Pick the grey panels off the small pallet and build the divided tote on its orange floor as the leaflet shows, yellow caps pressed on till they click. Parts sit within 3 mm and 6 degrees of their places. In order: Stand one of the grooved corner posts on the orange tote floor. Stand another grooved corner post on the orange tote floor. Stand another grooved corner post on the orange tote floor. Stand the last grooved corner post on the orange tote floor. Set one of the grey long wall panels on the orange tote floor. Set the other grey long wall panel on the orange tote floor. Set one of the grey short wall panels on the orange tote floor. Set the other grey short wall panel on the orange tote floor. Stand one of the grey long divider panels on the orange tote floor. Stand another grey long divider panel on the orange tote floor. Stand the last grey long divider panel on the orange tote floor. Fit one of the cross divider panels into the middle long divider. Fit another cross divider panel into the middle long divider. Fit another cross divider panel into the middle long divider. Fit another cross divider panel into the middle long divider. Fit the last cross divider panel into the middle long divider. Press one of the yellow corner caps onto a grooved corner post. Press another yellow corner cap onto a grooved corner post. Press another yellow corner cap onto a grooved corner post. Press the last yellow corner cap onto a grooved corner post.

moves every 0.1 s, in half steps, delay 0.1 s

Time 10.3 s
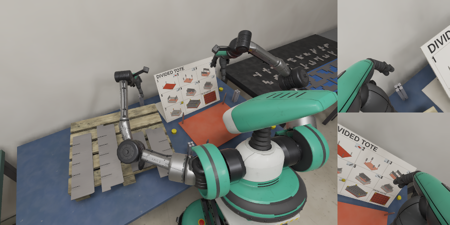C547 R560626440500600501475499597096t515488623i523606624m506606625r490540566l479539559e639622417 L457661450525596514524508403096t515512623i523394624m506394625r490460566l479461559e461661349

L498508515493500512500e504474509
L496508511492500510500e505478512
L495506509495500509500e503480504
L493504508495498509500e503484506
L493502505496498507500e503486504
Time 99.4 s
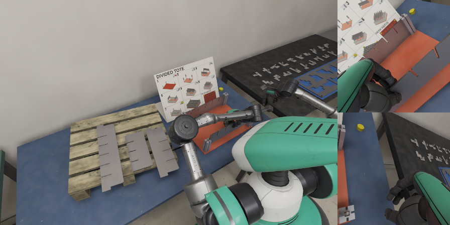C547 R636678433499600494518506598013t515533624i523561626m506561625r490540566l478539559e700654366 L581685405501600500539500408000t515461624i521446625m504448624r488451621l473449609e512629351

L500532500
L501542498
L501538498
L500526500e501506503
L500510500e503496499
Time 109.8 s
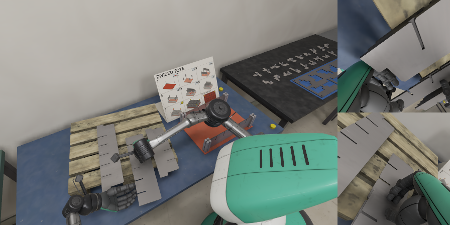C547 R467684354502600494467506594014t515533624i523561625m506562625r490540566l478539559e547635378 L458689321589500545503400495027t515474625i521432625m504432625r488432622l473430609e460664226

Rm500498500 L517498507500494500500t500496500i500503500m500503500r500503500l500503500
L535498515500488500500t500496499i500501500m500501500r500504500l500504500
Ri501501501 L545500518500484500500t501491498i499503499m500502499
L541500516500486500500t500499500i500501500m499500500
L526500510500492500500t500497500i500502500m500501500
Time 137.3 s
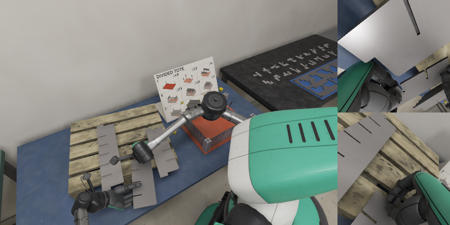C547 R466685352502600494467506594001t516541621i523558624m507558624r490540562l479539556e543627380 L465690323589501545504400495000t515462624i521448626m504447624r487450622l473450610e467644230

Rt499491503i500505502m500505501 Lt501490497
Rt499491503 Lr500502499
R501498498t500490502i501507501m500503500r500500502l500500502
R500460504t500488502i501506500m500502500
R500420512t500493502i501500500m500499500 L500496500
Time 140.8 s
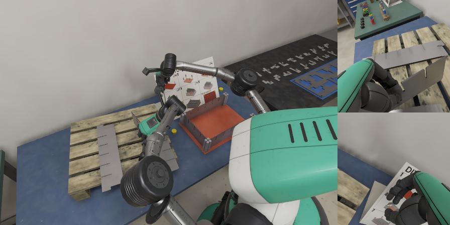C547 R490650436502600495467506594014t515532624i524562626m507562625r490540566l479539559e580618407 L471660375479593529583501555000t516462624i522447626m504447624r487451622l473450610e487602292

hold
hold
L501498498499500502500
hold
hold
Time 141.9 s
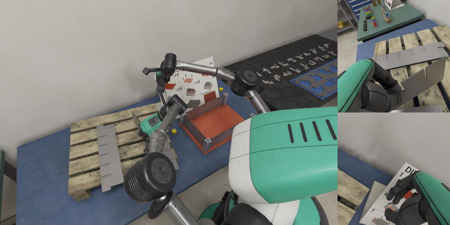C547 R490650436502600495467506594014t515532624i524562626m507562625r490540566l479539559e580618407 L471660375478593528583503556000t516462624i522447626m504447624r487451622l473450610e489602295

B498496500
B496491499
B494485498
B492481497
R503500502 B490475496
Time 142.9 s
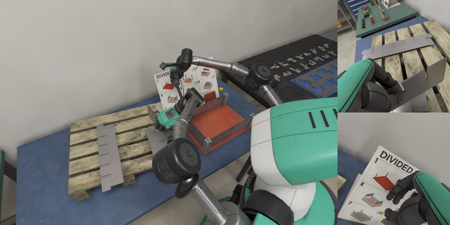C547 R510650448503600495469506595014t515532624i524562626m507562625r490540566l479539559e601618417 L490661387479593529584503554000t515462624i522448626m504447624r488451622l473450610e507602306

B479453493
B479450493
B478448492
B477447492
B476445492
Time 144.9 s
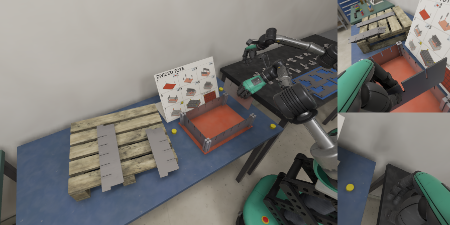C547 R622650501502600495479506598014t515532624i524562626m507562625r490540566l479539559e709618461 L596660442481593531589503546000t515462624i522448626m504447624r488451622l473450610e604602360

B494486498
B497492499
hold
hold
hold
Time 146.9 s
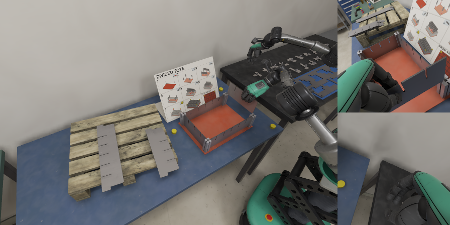C547 R629650504502600495479506598014t515532624i524562626m507562625r490540566l479539559e715618463 L604670444482595527589505546000t516462624i522448626m504447624r487451622l473450610e610606366

hold
hold
L498500499497500501500
L498500499495502502500
hold
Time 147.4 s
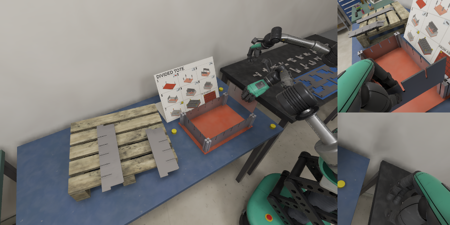C547 R629650504502600495479506598014t515532624i524562626m507562625r490540566l479539559e715618463 L604670444481595525589505545000t516462624i522448626m504447624r487451622l473450610e610606366

L501500498
hold
hold
L500504500
L500512500
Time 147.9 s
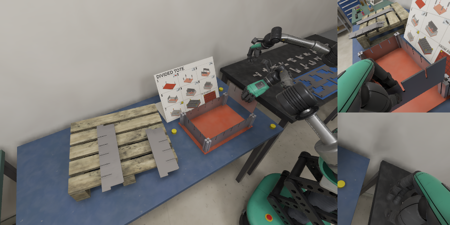C547 R629650504502600495479506598014t515532624i524562626m507562625r490540566l479539559e715618463 L604671444481595524589506545000t516462624i522448626m504447624r487451622l473450610e611606367

L500516500
L500516500
hold
L501502498
hold
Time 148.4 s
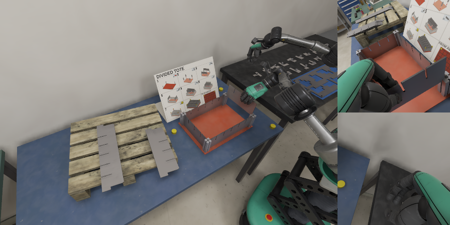C547 R629650504502600495479506598014t515532624i524562626m507562625r490540566l479539559e715618463 L604674444481595524589506545000t516462624i522448626m504447624r487451622l473450610e610608368

hold
L500506500e507496504
L500514500e503504506
L500518500e501504503
L501518498e498508503
L501520498
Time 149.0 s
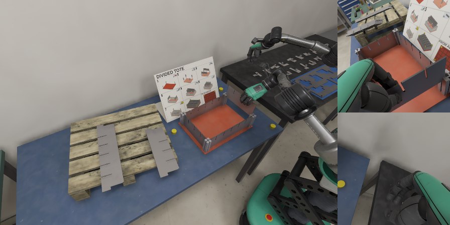C547 R629650504502600495479506598014t515532624i524562626m507562625r490540566l479539559e715618463 L604677444481595524589506545000t516462624i522448626m504447624r487451622l473450610e611609368

L501520498
L501520498
L501518498
L501518498
L500518500
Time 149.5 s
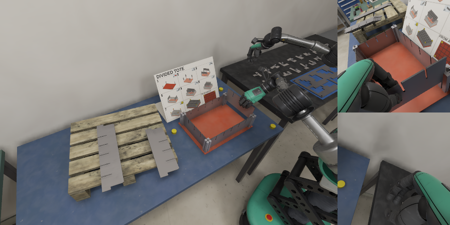C547 R629650504502600495479506598014t515532624i524562626m507562625r490540566l479539559e715618463 L604682444481595524589507545000t516462624i522448626m504447624r487451622l473450610e610611369

L500520500
L500520500
L501532498t500491497r501503499
Re500500500 L501542498e489536508
L500538500e489536508
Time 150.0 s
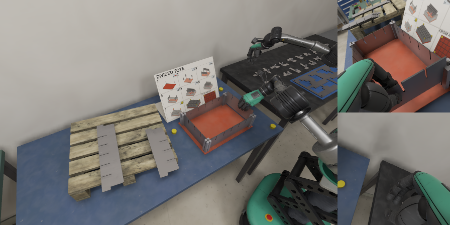C547 R629650504502600495479506598014t515532624i524562626m507562625r490540566l479539559e715618463 L603689444481595524589507545000t516462624i522448626m504447624r487451622l473450610e610614371

L500526500
hold
L503502499
hold
hold
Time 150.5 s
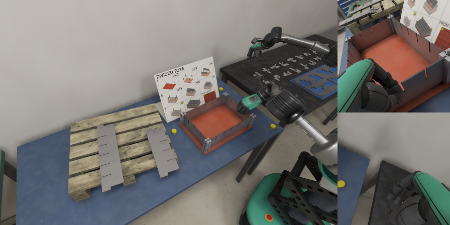C547 R629650504502600495479506598014t515532624i524562626m507562625r490540566l479539559e715618463 L603695444481595524589507545000t516462625i522448626m504447624r488452622l473450610e608620372

R500470500 L500500500t500493498i499506498r500502499
R500442500 L500494500t500498499i500502499r500501500
R501424498 L500470500t500501500i500499500m500499500r500499500l500499500
R501432498 L500444500t500501500i500499500m500498500r500499500l500498500
R501454498 L501428498t500502500i500498500m500497500r500498500l500497500
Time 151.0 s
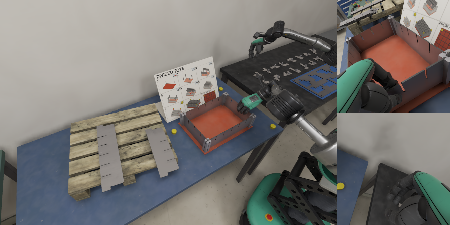C547 R629641504502600495479506598014t515532624i524562626m507562625r490540566l479539559e713615461 L603693444481595524589507545002t515464625i522447626m504447624r487451622l473450610e608619372

R501482498 L501428498t500502500i500498500m500497500r500497500l500497500e504462484
L500428500t500505500i500492500m500494500r501493500l500492500
L500432500t500505500i500489500m500493501r501491500l500489500
L500456500t500503500i500493499r500493499l500493500
Lm500497501r499493499l500494500
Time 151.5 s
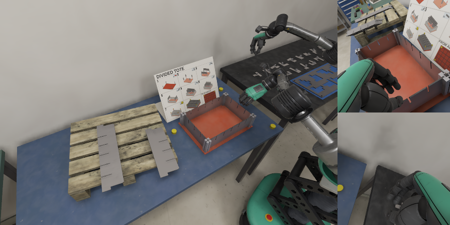C547 R629635504502600495479506598014t515532624i524562626m507562625r490540566l479539559e712613460 L604675444481595524589506545014t515468625i522439626m504440624r488444622l473441610e609610368

L500498500l500496500
hold
hold
B502503500
B504508501
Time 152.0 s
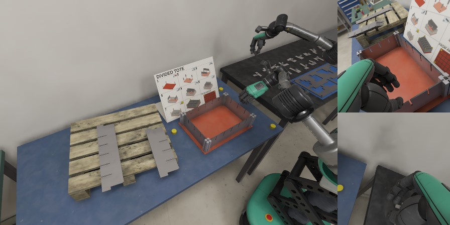C547 R629635504502600495479506598014t515532624i524562626m507562625r490540566l479539559e712613460 L604673444481595524589506545018t515470625i522437625m504437625r487437621l473434610e609610367

B508514502
L495502497501500498500 B511520503
L497500498 B514526503
B517532503
B520537504
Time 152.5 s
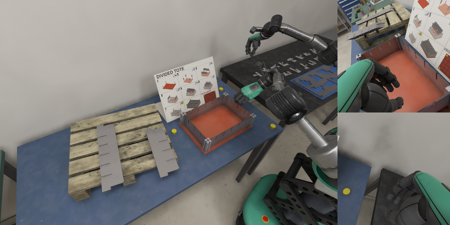C547 R619635501502600495479506598014t515532624i524562626m507562625r490540566l479539559e702613457 L594673441481595524589506545018t515470625i522437625m504437625r487437621l473434610e600610364

B523542504
B525547505
B528552506
B530556507
B532559506
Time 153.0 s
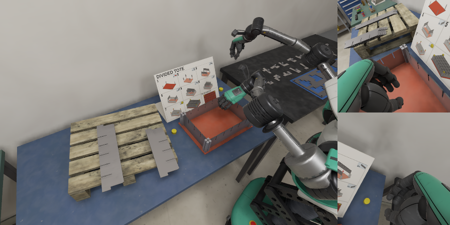C547 R592635492502600495477506597014t515532624i524562626m507562625r490540566l479539559e676613450 L568673432481595524588506547018t515470625i522437625m504437625r487437621l473434610e575610355

B533561506
B534563507
B535566508
B536567508
B537568507
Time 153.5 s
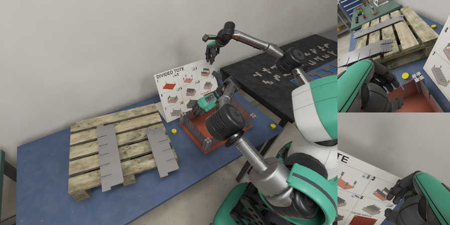C547 R554635479502600495475506597014t515532624i524562626m507562625r490540566l479539559e638613439 L532673418480595524587506549018t515470625i522437625m504437625r487437621l473434610e540610341

B537568507
B536568507
B536566508
B535565508
B534563507
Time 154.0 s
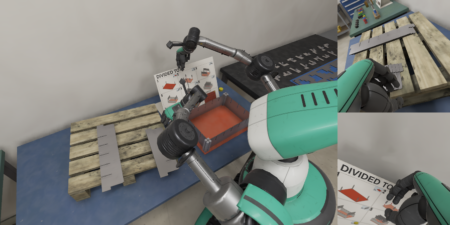C547 R512635463502600495472506596014t515532624i524562626m507562625r490540566l479539559e598613426 L491673402480595523586506551018t515470625i522437625m504437625r487437621l473434610e502610325

B532560506
B531557506
B529553506
B526549506
B524544505
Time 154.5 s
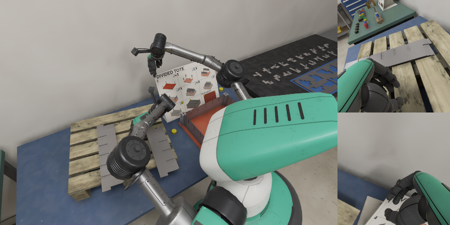C547 R476635448503600495470505595014t515532624i524562626m507562625r490540566l479539559e563613413 L457673387479595523584506553018t515470625i522437625m504437625r487437621l473434610e469609311

B521540504
B519535504
B516529504
B513523503
B509517502
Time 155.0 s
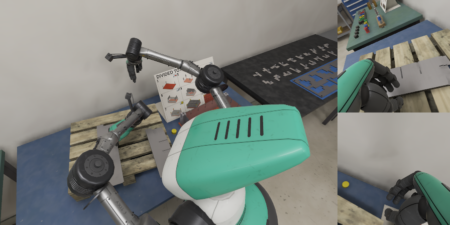C547 R453635438503600495468505595014t515532624i524562626m507562625r490540566l479539559e540613405 L434673376479595522584506555018t515470625i522437625m504437625r487437621l473434610e448609301

B506511501
hold
hold
hold
R482522471 L495496477505504487500t500505500i499496500m500495500r500495500l499495500
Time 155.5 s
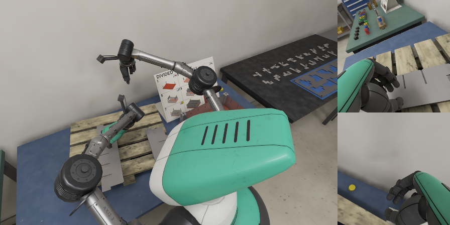C547 R447635436503600495468505595014t515532624i524562626m507562625r490540566l479539559e534613402 L429673374479595522583506555018t515470625i522437625m504437625r487437621l473434610e443610298

R457546442 L486496451509508471500
R441560424 L479496438513510464500
R444558423 L481498439513510464500
R448558428 L485496441511510463500e453510399
R451558432 L486496442511512463500
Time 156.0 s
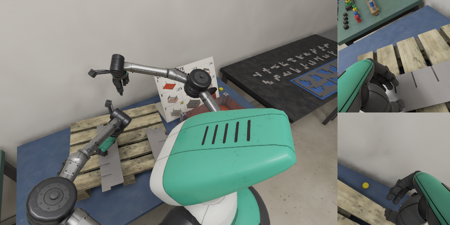C547 R437646423503600495468505594014t515532624i524562626m507562625r490540566l479539559e528615401 L427673364502595531585483549027t515474625i521433625m504432625r487432621l472429610e432610281

R450558429 L485496441511512463500
R448558428 L483498440511510463500
R449558431 L482498442513510464500
R453558437 L485500441512510466500
R464558450499498502500 L484500443510510465500
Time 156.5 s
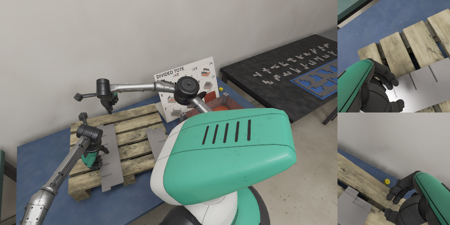C547 R424661405503600495468506594014t515532624i524562626m507562625r490540566l479539559e516621394 L425672349535585540579450537027t515474625i521433625m504432625r487432621l472429610e423617255

R475556463 L485500444511512463500
R488556480 L485500444511512463500e502532430
R494552490 L486500447511510467500e507524438
R497534496 L490498465507506479500e506518464
Le502510485
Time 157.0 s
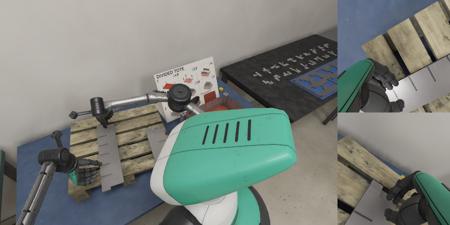C547 R418676397502600494467506594014t515532624i524562626m507562625r490540566l479539559e510627391 L422671335563565543562425523027t515474625i521433625m504432625r487432621l472429610e423626236

hold
L502500501
hold
hold
L501500498
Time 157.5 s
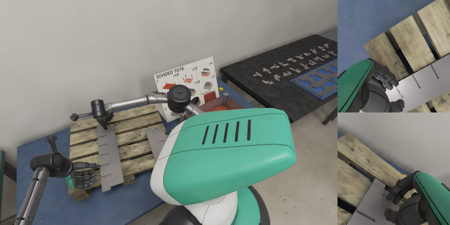C547 R418678396502600494467506594014t515532624i524562626m507562625r490540566l479539559e510628391 L421671333565562543559422521027t515474625i521433625m504432625r487432621l472429610e423627235

hold
hold
L500500500
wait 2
R494522515 L500502479505504487500
R490540526 L499506461508508473500
R491536520 L497510448512510466500
R497516505 L499508449513510464500
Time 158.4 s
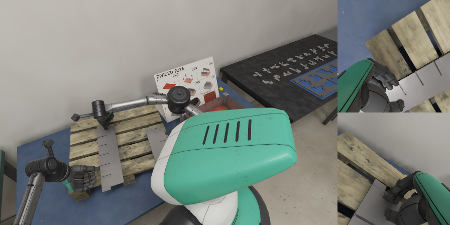C547 R417682399502600494467506594014t515532624i524562626m507562625r490540566l479539559e509630391 L422672329572555544553417518027t515474625i521433625m504432625r487432621l472429610e424630231

R504506489500502500500 L500508450513510464500
R511506476 L501508453512512466500
R515504460499498497500 L501512453509512466500
R517504448t500497501i500499499 L501514457509510466500
R520506440498496499500t500496501m500499500 L502518463509508471500
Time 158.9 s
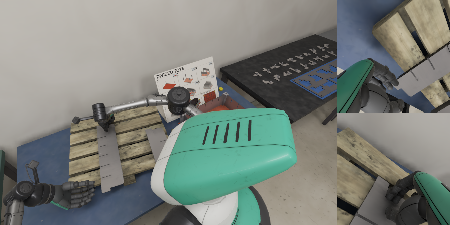C547 R418684396502600494467506594012t515535624i524562626m507562625r490540566l479539559e510630391 L422673316588525540526403504027t515474625i521433625m504432625r487432621l472429610e426636222

R521506436500496500500i499499499 L503524470509508475500
R523506437i499499500 L506534481507508479500
R523506437499496497500t499497501m499498500 L508542493505506482500
R521506438 L511554509504504489500e491512516
R521506436499496497500t499496501 L511558517e491508520
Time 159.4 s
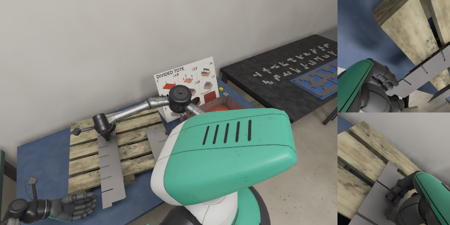C547 R423683381502600494465506593013t516534624i523561625m506562625r490540566l479539559e511628392 L424680309593502536504400496027t515474625i521433625m504432625r487432621l472429610e427641221

R521506436498496499500 L508540514501500498500
R521506436498494499500
R523506437i501500501
R523506437499496497500i501501501m501499500
R523506437499496497500
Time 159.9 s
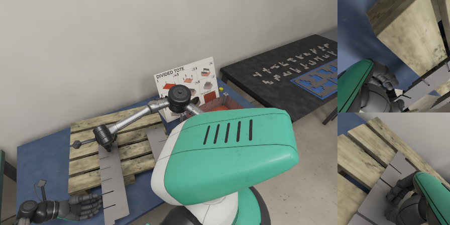C547 R428683366502600494461507592013t515532624i523560625m506561625r490540566l479539559e510627390 L426688311594500535502400494027t515474625i521433625m504432625r487432621l472429610e425643224

R520506440
R515506460t500501500i500501500 L500500500
R508506482498498499500t500502500
hold
Rt500502499i500501500
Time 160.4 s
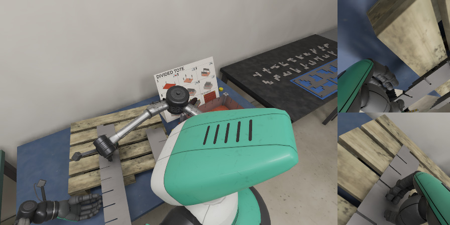C547 R431683355502600494460507591015t515531625i524561626m507562626r490540566l479539559e508626388 L425688311594500535502400494027t515474625i521433625m504432625r487432621l472429610e426643224

Rt500502499m500498499
hold
R502506497 L509500505t500498500i500501500m500501500r500504500l500504500
Rm499498499 L526498515t500493499i500502500
Rt500499500 L543498521t500496500m500502500r500501500l500502500
L548500524t500498500i501500500m500501500r500501500l500501500
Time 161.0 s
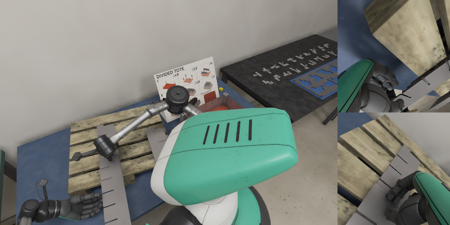C547 R431684355502600493459507591013t515533624i524561625m506561625r490540566l479539559e508626388 L428688313594500535502400495024t515472624i521434625m504433625r487435621l472432610e426643224

L536500518t500495499i500502500m500502500
L518500508t500499500i500501500m500501500
Lt500496499i500503500m500501500
Lt500503500i500501500m500501500
Rm501498500 Lt500497500i500504500m500505500r500504500l500506500
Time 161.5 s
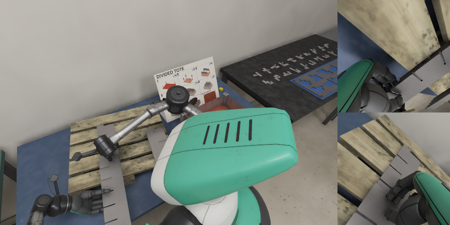C547 R431684355502600493459507591014t515532624i524561625m506561625r490540566l479539559e508626388 L435688317594500535502400494016t515467624i521436625m504435625r487436621l472433610e426643224

Lt500498501i500504500
Li500505500m500505500r500504500l500506500
Lt500496500i500505500m500505500r500505500l500507500
Ri500502501 Lt499495500i500505500m500505500l500506500
Lt499495500i500505500m500505500r500505500l500506499
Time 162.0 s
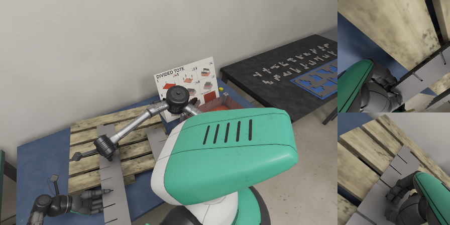C547 R431684355502600493459507591014t515532624i524561625m507561625r490540566l479539559e508626388 L435688317594500535502400495006t516464624i521443625m504443625r487442621l472443610e426643224

Lt500501500i500505500m500505500r500505500
Lt500497499i500501500m500500499r500506500l500503500
Rm499498499 Lt500493498i500502499m500500499
Lt501488496i500503498m500501499
Lt501487496i500505498r501502499
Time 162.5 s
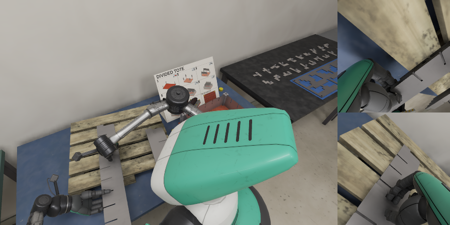C547 R431684355502600493459507591014t515532624i524562626m506561625r490540566l479539559e508626388 L435688317594500535502400494000t515462625i521447625m504447624r487449622l472448609e426643224

Lm500502499
Li499505498l500501500
R500482500t500496501i500504500m500501500
R497440505i500505500m500502500
R501408514t500501500i500499500m500499500 L497486501
R511406525i500496500 L494462499
R529428543m500499500 L492442502499500502500
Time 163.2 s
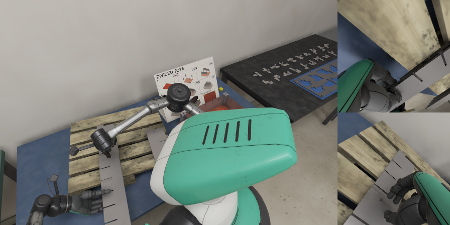C547 R431673357503600493459507591019t515530625i524565626m506562625r490540566l479539559e509622388 L435687317594500535502400494000t515460624i521447625m504447624r488448622l472449610e426643223

R549454564500502500500 L494438510497502505500
R566476580 L497446530496506511500
R572484588501502498500 L502458554496512520500e478468556
R574488589501502498500 L506466572494516527500
R574488589 L508470580494518531500
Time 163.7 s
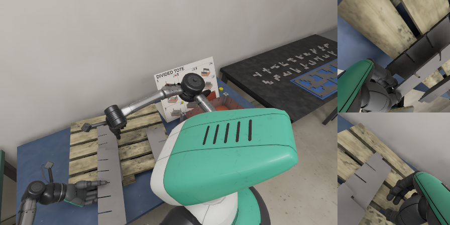C547 R444662373503600494460507592014t515532624i524561626m506561625r490540566l479539559e525618400 L433675322595508531510401497000t516460624i521445625m504447624r488450621l472449610e424638229

R573486586500504500500 L510472581493518533500
R573486586 L513472580495518534500
R573488586 L514474578496518532500
R573488586501502498500 L515476577498518533500
R573488586 L516476575498518533500e513456587
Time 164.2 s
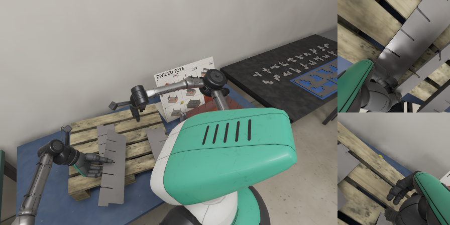C547 R463659396502600494462507592014t515532624i524561626m506561625r490540566l479539559e549621410 L436669342592537514537407498000t516460624i521445625m504447624r488450621l472449610e420629252

R573486586500504500500 L517476573500518532500
R575486587e587516500 L519478570500518532500
R575486587e583516495 L520480568502518533500
R573488586501502498500e573518492 L520482566504516534500t499490496i500507497r500501500
R573486586 L521482562505518532500
